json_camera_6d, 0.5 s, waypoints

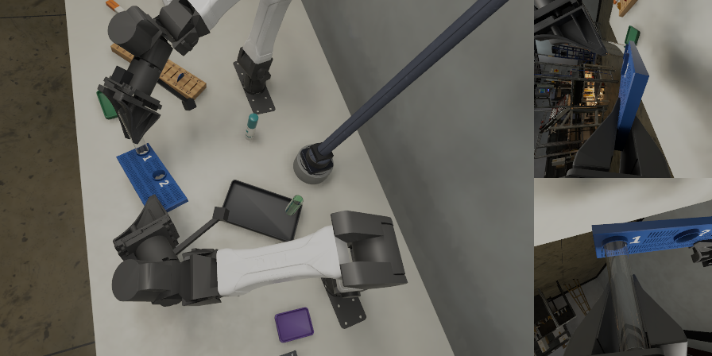R -278 -87 708, -46 89 6, 78 43 -45, 24. L -217 45 659, -57 -62 54, 4 63 77, 8. Camera 807, 18 -41 -90
{"right": {"position": [-0.278, -0.087, 0.708], "rotation": [0.423, 0.159, 0.892, 0.782, 0.434, -0.448], "gripper": 0.024}, "left": {"position": [-0.217, 0.045, 0.659], "rotation": [0.819, -0.462, 0.340, 0.037, 0.634, 0.772], "gripper": 0.008}}

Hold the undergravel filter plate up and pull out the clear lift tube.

{"right": {"position": [-0.269, -0.102, 0.695], "rotation": [0.402, 0.150, 0.903, 0.780, 0.461, -0.423], "gripper": 0.014}, "left": {"position": [-0.213, 0.039, 0.654], "rotation": [0.836, -0.438, 0.331, 0.013, 0.618, 0.786], "gripper": 0.000}}
